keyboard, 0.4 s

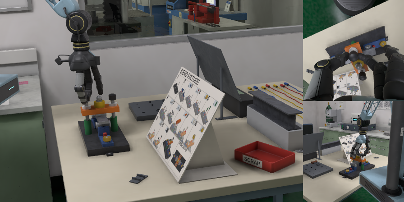R -267 470 1744, 0 100 0, 17 0 98, 20, tips 0 -23 175, 30 94 176, 0 21 177, -30 94 176. Base. Camera 642, -1 27 96, 100 4 0

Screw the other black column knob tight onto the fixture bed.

> r6 x15
